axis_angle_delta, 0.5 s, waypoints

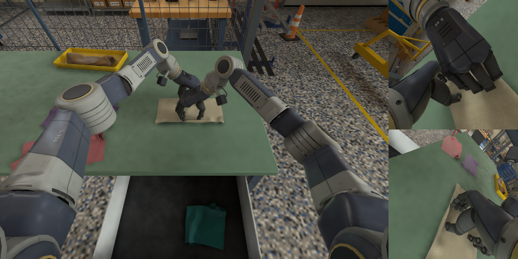R 559 11 867, 0 2 -100, 0 100 2, 44, tips 15 17 124, 21 76 126, 4 77 126, -12 77 121, -28 78 109. L 647 12 866, 0 -2 -100, 0 100 -2, 44, tips 15 -17 124, 21 -76 126, 4 -76 125, -13 -77 121, -27 -79 109. Base. Head 0 52. Camera 110 0 1370, 61 0 -79, 0 -100 0

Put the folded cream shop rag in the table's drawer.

right position: 0.0 0.0 0.0; rotation: -1.00 0.04 0.09 0.1; gripper: 2.5; thumb: 0.0 0.9 0.1; index: 0.0 -1.0 0.0; middle: 0.0 -1.2 0.0; ring: 0.0 -0.9 0.0; little: 0.1 -1.0 0.0
left position: 0.0 0.0 0.0; gripper: 2.9; thumb: 0.0 -0.6 0.0; index: 0.0 0.8 -0.1; middle: 0.0 1.0 0.0; ring: 0.0 0.9 0.0; little: 0.0 1.0 0.0
